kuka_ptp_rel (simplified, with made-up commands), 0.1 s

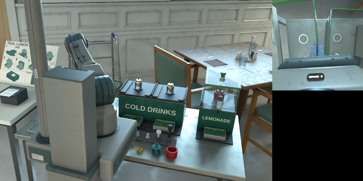R joints -42 72 -18 49 7 41 27, 709 407 884, 37 3 -93, 12 -99 2, 3. Torso joints 598. Base. Camera -857 -427 1620, 87 26 -42, 30 -95 3

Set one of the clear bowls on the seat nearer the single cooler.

PTP_REL {A1 -0.15, A2 -3.01, A3 -0.04, A4 2.42, A5 -0.24, A6 0.54, A7 -0.53}
GRIP(0.0)
